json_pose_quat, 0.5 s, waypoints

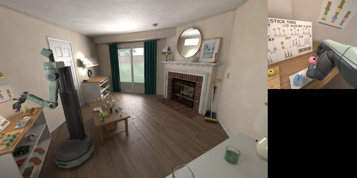R 280 -487 212, 32 -6 -94, -22 -98 -1, 17, tips 23 31 129, 23 80 131, 8 54 76, -14 52 67. Base. Camera 1353 1292 853, -94 -16 -29, -15 99 -4
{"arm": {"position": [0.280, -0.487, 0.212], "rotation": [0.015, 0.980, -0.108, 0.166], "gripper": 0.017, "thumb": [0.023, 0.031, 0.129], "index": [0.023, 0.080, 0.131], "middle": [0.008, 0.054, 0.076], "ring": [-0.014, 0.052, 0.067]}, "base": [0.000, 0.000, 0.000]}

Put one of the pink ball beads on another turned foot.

{"arm": {"position": [0.236, -0.510, 0.211], "rotation": [0.022, 0.978, -0.128, 0.164], "gripper": 0.002, "thumb": [0.023, 0.038, 0.126], "index": [0.024, 0.071, 0.127], "middle": [0.008, 0.053, 0.077]}}
